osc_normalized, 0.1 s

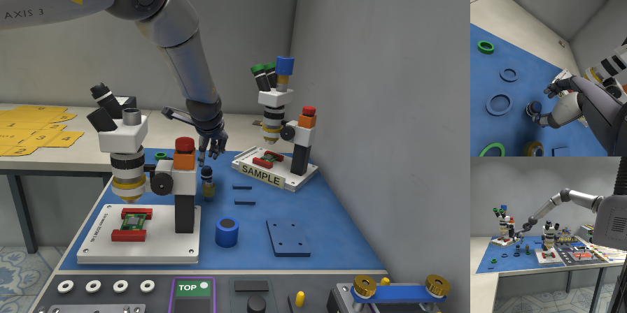R 638 -144 79, -2 17 -99, 99 11 0, 43, tips 12 12 104, 20 67 105, 6 68 105, -8 34 55. Base. Camera 63 -561 413, 79 46 -42, 53 -85 7

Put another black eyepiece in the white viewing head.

[-0.001, -0.001, -0.054, 0.000, 0.000, 0.000, -0.07, 0.000, 0.000, 0.000, 0.000, 0.000, 0.000, 0.000, 0.000, 0.000, 0.000, 0.000, 0.000, 0.000, 0.000, 0.000]
